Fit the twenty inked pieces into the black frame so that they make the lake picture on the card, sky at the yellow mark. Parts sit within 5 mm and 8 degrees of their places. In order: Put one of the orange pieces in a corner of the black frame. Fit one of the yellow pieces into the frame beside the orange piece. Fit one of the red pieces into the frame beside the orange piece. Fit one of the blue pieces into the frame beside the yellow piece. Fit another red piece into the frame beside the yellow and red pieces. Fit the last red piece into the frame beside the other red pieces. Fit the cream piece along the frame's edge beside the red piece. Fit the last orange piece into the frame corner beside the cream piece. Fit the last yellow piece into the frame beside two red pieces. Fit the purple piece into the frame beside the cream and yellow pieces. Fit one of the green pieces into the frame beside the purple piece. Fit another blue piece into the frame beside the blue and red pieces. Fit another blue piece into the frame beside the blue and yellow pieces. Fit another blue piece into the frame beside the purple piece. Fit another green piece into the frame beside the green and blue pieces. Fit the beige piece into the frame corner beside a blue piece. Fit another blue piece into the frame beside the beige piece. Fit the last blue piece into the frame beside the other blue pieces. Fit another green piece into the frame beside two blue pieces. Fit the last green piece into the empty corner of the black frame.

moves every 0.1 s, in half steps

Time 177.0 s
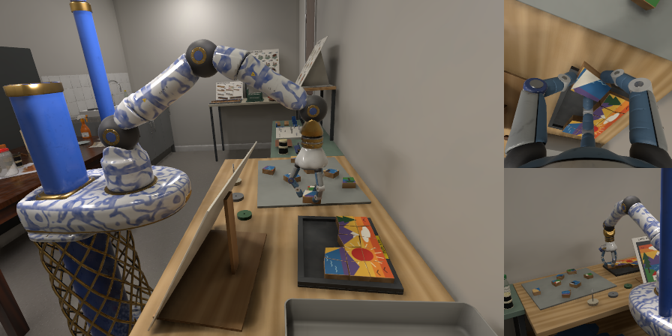C521 R541590429499600499599501483043t500472646i526515646m474515646e470493445

R509498443501434498500
R507498444501436498500
R507500444500436500500
R507502444500436500500e505516465
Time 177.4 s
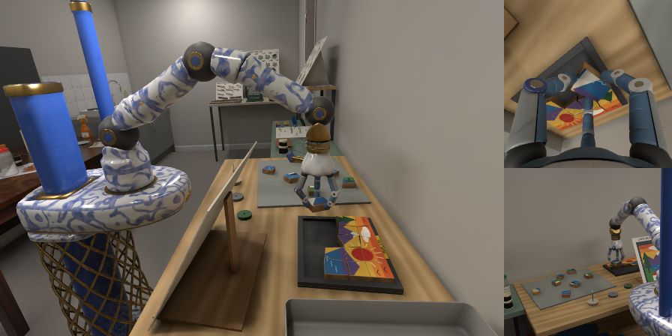C521 R543590417500600499594500533043t500472646i526515646m474515646e470495434

R507502444499436498500
R507502444499436498500
R507502444499436498500
R507504444499436498500m507498498
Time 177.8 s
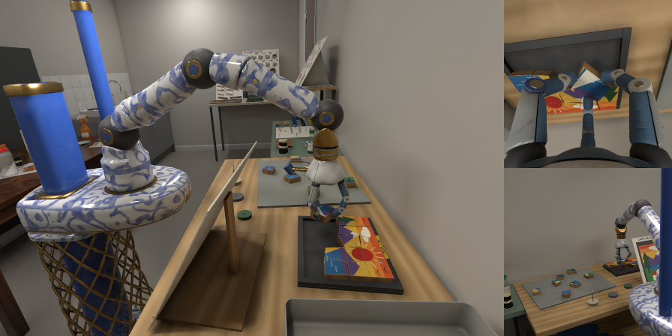C521 R544591404501600499567500574043t500472646i526515646m474515646e471500426

R508506448500436500500
R506508455500436500500
R504510462501438498500
R502510470501448498500
